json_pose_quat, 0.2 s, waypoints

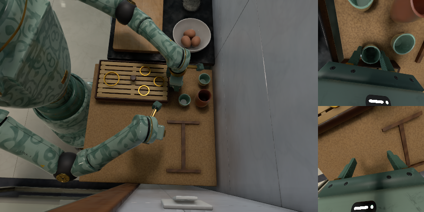R 551 -144 98, 5 19 -98, 100 2 5, 90. L 620 104 35, 12 1 -99, 1 -100 -1, 51. Base. Camera 585 -301 914, -2 31 -95, 98 22 4
{"right": {"position": [0.551, -0.144, 0.098], "rotation": [0.048, -0.694, -0.713, -0.083], "gripper": 0.090}, "left": {"position": [0.620, 0.104, 0.035], "rotation": [0.004, -0.998, -0.005, -0.061], "gripper": 0.051}, "base": [0.000, 0.000, 0.000]}

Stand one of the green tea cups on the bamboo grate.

{"left": {"position": [0.621, 0.104, 0.047], "gripper": 0.046}}
